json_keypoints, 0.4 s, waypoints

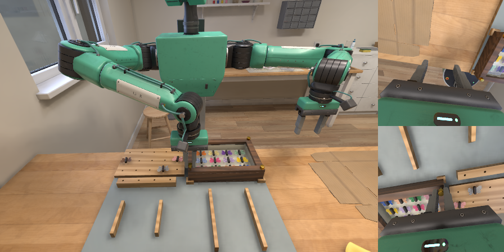R 582 -13 102, 0 0 -100, 1 -100 0, 13. L 489 409 162, 0 0 -100, 0 -100 0, 60. Base. Camera 1024 -4 528, -85 -2 -53, 0 100 -3
{"right": {"points": [581.9, -13.4, 221.6, 581.7, 3.3, 101.6, 582.0, -29.7, 101.6]}, "left": {"points": [489.1, 408.3, 281.9, 489.0, 368.6, 161.8, 488.6, 448.9, 162.1]}, "base": [0.0, 0.0, 0.000]}

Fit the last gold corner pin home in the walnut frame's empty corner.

{"right": {"points": [581.7, -13.2, 202.5, 581.8, -2.9, 82.5, 581.9, -22.9, 82.4]}, "left": {"points": [488.9, 408.3, 282.1, 488.7, 368.6, 162.0, 488.3, 448.8, 162.2]}, "base": [0.0, -0.1, 0.000]}
